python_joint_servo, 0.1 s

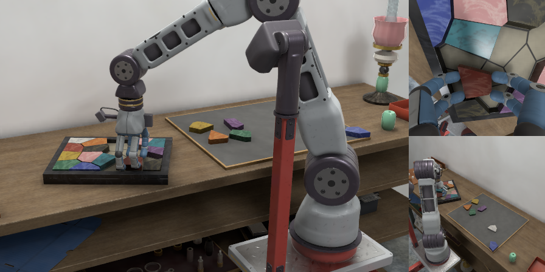R joints -51 16 108 0 56 85, 623 384 26, 0 1 -100, 83 -56 -1, 51, tips 18 -35 136, 18 32 131, -18 30 131, -18 -30 130. Torso joints 176. Camera -587 785 620, 83 -41 -38, -44 -90 1
arm.servo_j([-0.897, 0.277, 1.884, 0.006, 0.977, 1.488])
arm.gripper.move(0.051)
arm.move_thumb(0.018, -0.035, 0.136)
arm.move_index(0.018, 0.032, 0.131)
arm.move_middle(-0.018, 0.030, 0.131)
arm.move_ring(-0.018, -0.030, 0.130)
torso.move(0.176)

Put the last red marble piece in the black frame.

arm.servo_j([-0.867, 0.277, 1.868, 0.075, 1.004, 1.422])
arm.gripper.move(0.062)
arm.move_thumb(0.018, -0.040, 0.141)
arm.move_index(0.018, 0.038, 0.139)
arm.move_middle(-0.018, 0.037, 0.138)
arm.move_ring(-0.018, -0.037, 0.138)
